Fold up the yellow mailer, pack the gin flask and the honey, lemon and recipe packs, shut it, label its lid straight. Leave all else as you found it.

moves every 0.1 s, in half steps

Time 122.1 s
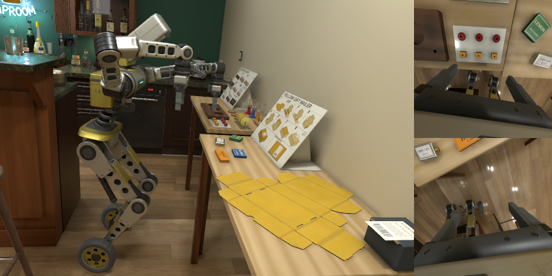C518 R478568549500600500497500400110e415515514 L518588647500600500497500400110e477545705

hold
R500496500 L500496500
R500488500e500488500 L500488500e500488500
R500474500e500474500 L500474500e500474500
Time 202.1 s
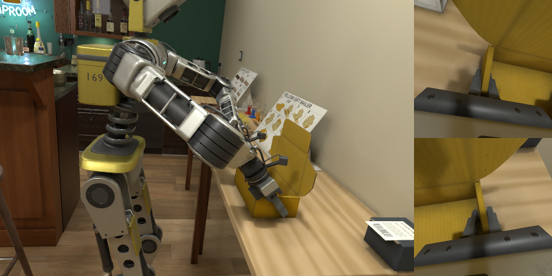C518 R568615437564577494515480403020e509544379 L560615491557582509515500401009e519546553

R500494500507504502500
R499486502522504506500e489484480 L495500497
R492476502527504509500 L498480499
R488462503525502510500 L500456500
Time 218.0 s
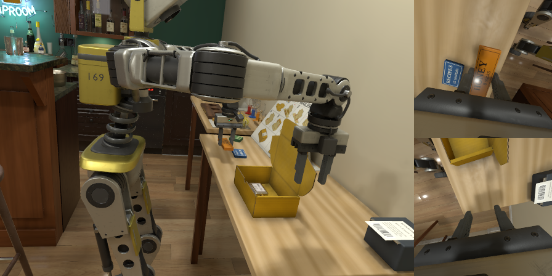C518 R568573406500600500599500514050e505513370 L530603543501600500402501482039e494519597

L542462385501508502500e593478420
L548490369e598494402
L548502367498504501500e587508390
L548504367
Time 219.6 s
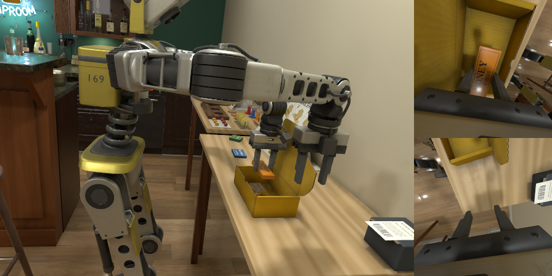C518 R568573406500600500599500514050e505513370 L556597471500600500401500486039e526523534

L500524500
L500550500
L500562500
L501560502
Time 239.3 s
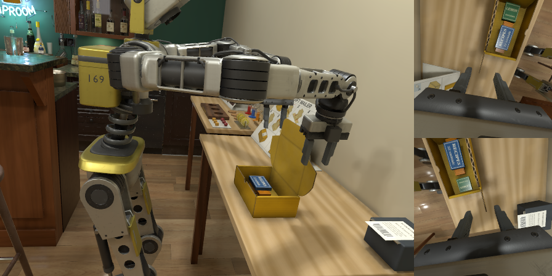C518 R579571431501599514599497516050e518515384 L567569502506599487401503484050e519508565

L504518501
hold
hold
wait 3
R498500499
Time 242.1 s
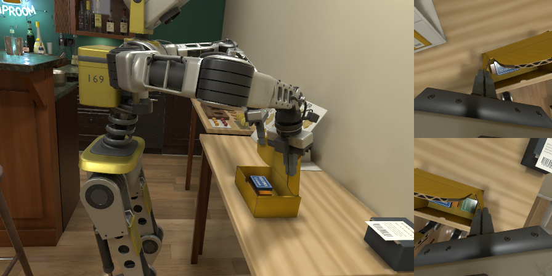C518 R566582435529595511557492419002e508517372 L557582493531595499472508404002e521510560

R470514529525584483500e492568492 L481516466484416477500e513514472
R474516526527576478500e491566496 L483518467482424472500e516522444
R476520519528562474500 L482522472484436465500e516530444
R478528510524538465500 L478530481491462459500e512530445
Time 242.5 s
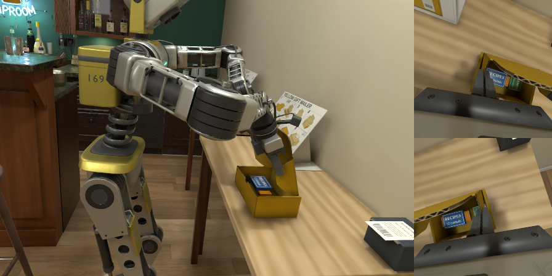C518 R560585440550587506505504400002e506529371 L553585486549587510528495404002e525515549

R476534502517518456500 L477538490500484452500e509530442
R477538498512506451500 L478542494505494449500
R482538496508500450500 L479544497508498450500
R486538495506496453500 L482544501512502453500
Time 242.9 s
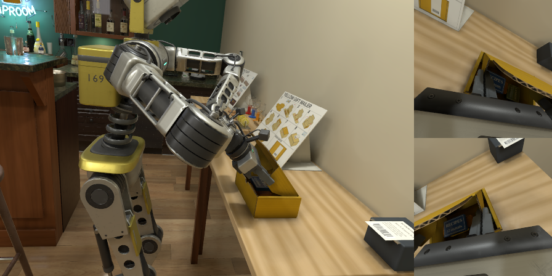C518 R555593440578562509501514401002e498541367 L548592484577562516531485406002e526523535

R491528496500494463500 L488536501514506465500
R501500496491492498500 L497506505509508502500e500490492
R512470497484490533500 L506478509503508536500
R518458497479486547500 L513466511504512555500
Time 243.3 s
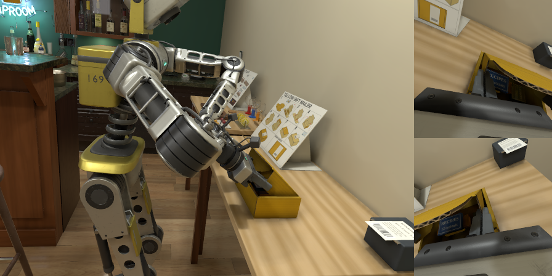C518 R555594439579560512508509401002e496541366 L548593485579559515525490404002e526522533

R518460497479486545520e535428505 L516466512504516553520
R512474499489490528500e522454506 L510480508502512532500
L505492503501504512500
L499498498501500502500
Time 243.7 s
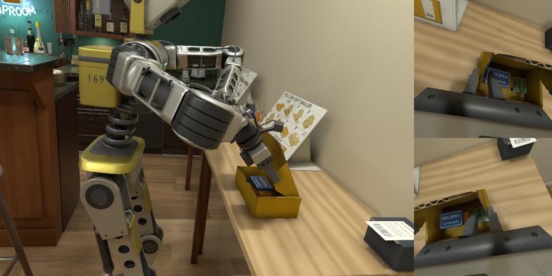C518 R558588439563577511514502401022e500531366 L550589486563577511519498402022e525514544

R496498499 L498494499
R485484498 L487484499
R474468496 L474468496
R467460494 L467460494
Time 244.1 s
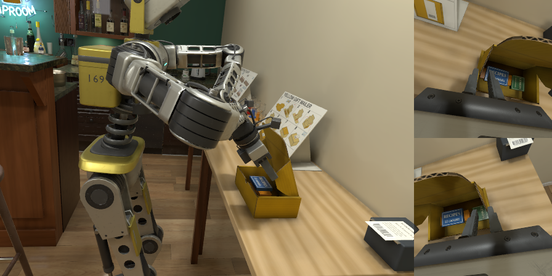C518 R555586439563577511514502401022e499530365 L548587486563577511519498402022e525512544

R469464494498500501500 L469462494
R481478497 L482476496
hold
hold
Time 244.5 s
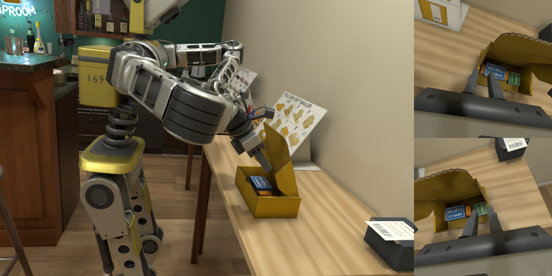C518 R550580438563577510514502401022e497528363 L543580485563576511519498402022e525510543

hold
R504498482505502505500 L498502525498500501478e496490524
R505496464513506511500 L500502556495502503500
R503496458526510526500 L503502580482508511500
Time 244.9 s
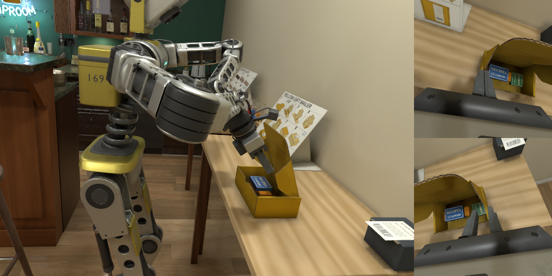C518 R551580435561578511512505401022e492526361 L543580489563577510519497402000e524508550

R499498465539514539522 L503504590470512518500
R499494473547518544500 L518508584458514521500e408508677
R499494480547518545500 L536514565455516524500e402512644
R500490484547518545500 L557516537455516524500
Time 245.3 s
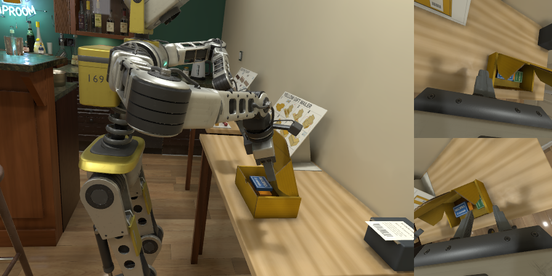C518 R551579428537587533493538408044e483524356 L547582508549585481511472405000e507510584

R502488485547518545500 L571516512453518525500
R501486489544516542500 L576514498454516522500e486532518
R502484493539514539500 L575510495460514519500e500560506
R503480497539514539500 L574514491461514518500e512582491
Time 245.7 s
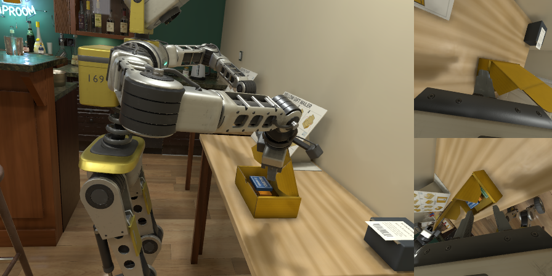C518 R551575425517580557467559427044e481524355 L562585509531580449509445417000e502518590

R506476500544516540500 L576522482460516521500
R511472501547516544500 L571530463461514518500
R511470503547516545500 L553542436468510513500
R512464507547518545500 L533554415479508508500
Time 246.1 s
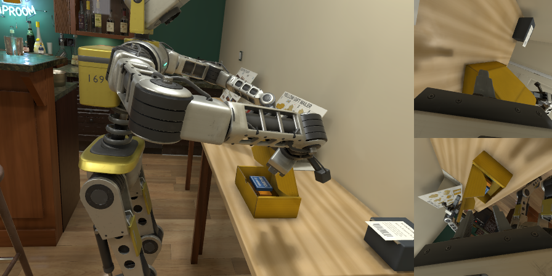C518 R553570425503560580440565454044e485527357 L577592501515567427511426434000e510536579

R512462513547518545500 L514562403
R513464519544516542500 L502560404e529532428
R510472528536514536500 L497550420
R502482532525510524500e506524507 L498536438
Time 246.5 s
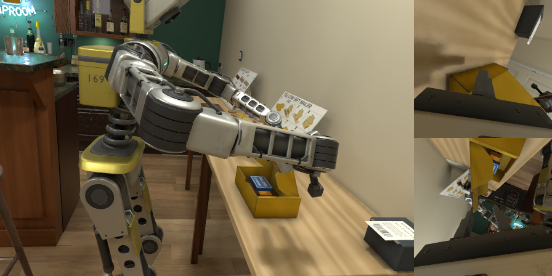C518 R556562429499532595417553482044e488530359 L578604482512564424510423437000e516545564

R498492532511504511500 L499524459
R496498524 L499516473
hold
hold
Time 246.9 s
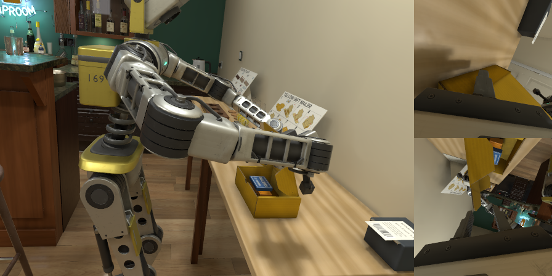C518 R555561434499527596414549486044e488533359 L578608476513564424510423437000e517548558

R500500500
hold
R508498506499500504500 L499500498
R527494518498500515500e528518520 L497500495
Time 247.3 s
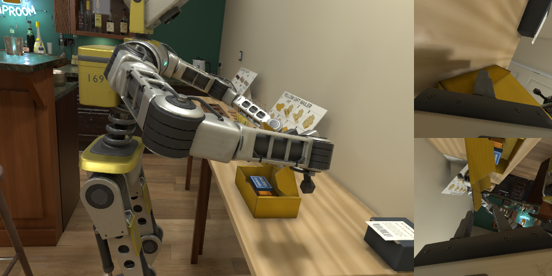C518 R557561435499527596413547485044e489533360 L578608475513564424510423437000e517548558

R537494530497500521500e541528530 L494500493
R524502535e531524525 L493500496501500502500
R506508538499500504500e515526517 L493500498
R498510538e505524511
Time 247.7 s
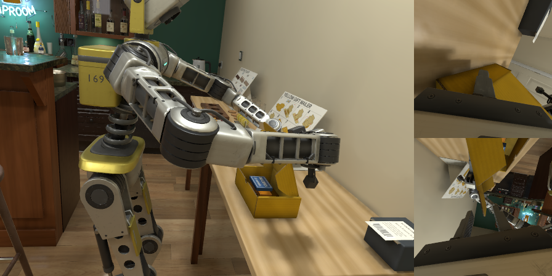C518 R561561443496528596409539485044e496539365 L577608474512564425511424436000e517547559

R498510532500500500460 L498500501
R498504517500500500460
R499502504500500500470
R500500500
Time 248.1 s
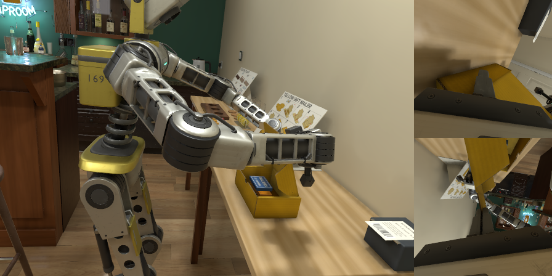C518 R561562446496528596409539485002e496540366 L576608475512565425511424436000e517547559

R498502499500500492500
R491504498504500474500
R485510498507500455500e465524486
R481516497512500435500e453538486
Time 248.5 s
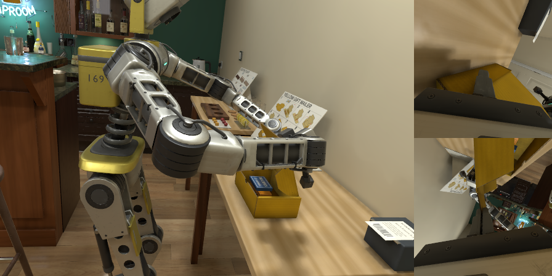C518 R558564445502524597421560487002e492543364 L576608475512564425511424436000e517547559

R481522497514500420500e448550491
R483524498514500412500e445568504
R487528499515500407500e448584522
R491532498517502407500e455594541
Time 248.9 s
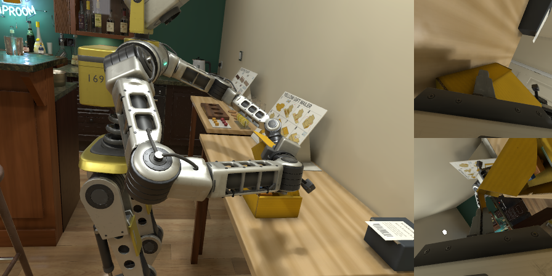C518 R555569445513508599474596496002e481557365 L576608475512565425511424436000e517547559

R496532499517502407500e469590554
R502532501514502412500
R507528502513502418500
R509524502513502430500
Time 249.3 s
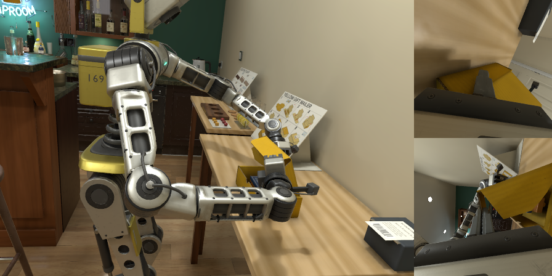C518 R555576445512488599535593507002e477573377 L577608475512565425511424436000e517547559

R509516502509502448500
R505508503503502472500
hold
hold
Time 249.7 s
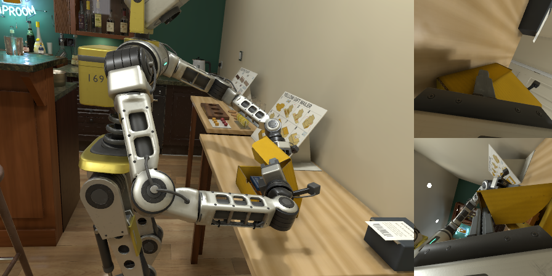C518 R556577445511484598551586508002e479577382 L576608475512565425511424436000e517547559

hold
hold
R498490501496500526516
R493482496491500552500
R491482480489500559500e483458443
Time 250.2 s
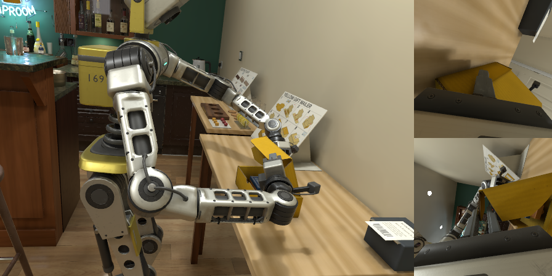C518 R556576445512487598539592507018e477574378 L576608475512564425511424436000e517547559

R489478459489500553500e487448441
R489446441491498529500e489448449
R488416437490492503500e497458464
R487416468475474478500
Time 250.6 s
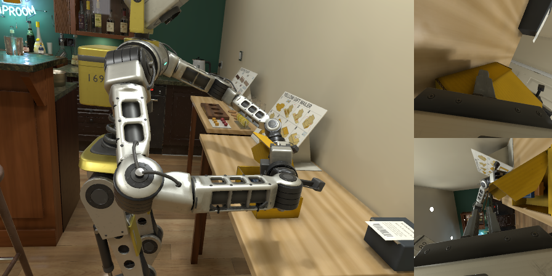C518 R553564434512500599512599499018e475564368 L576608475512564425511424436000e517547559

R491432506456456460540
R498458532447448450540
R501484543444446446540
R505502548444446446500
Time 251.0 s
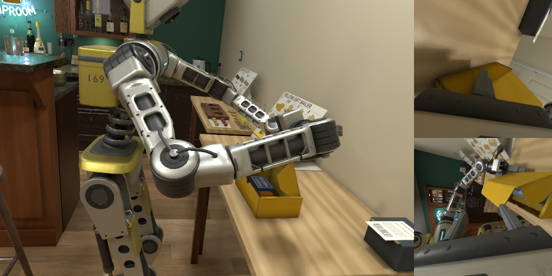C518 R552555437487530594543588478072e494554371 L576608475512565425511424436000e517547559

R508512547445446448500
R509516543445446448500
R511516543444448446500e569444548
R513514542444448446500e561430542
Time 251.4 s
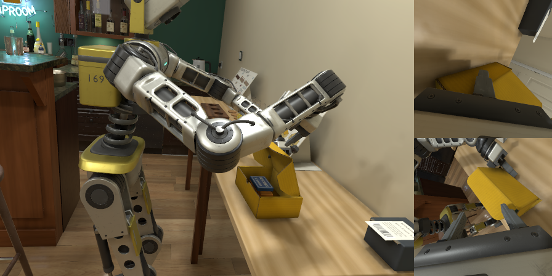C518 R553557447474573564582552474078e511545382 L576608475512565425511424436000e517547559

R518512543445448448500e555422545
R521510548447448448500e552420555
R523508554449448449500e545424562
R521508555458458459500e535440563
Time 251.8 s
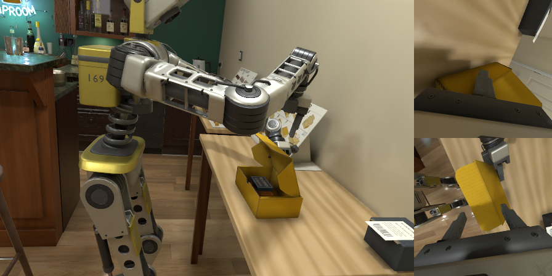C518 R558560459495599515600505503078e522528393 L576608475512564425511424436000e517547559

R520506553470472473500e527462561
R515504548486486485500e521478555
R510504539e512492536
R506500521e505502517
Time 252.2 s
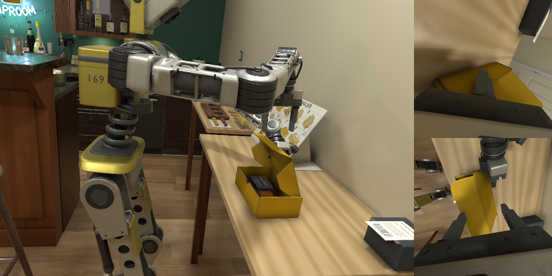C518 R561561468507600501598493517078e527522405 L576608475512564425511424436000e517547559

hold
R498500501500500500500
hold
R500502500
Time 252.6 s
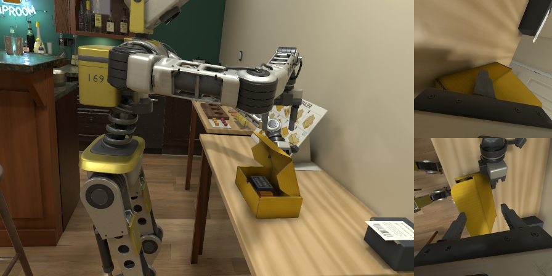C518 R561561470507600501598493517078e527523406 L576608475512564425511424436000e517547559

R498510499 L501500502500496500500
R493518498500498500500 L501500504499494498500
R492522500500496500500
R489526499500496500497
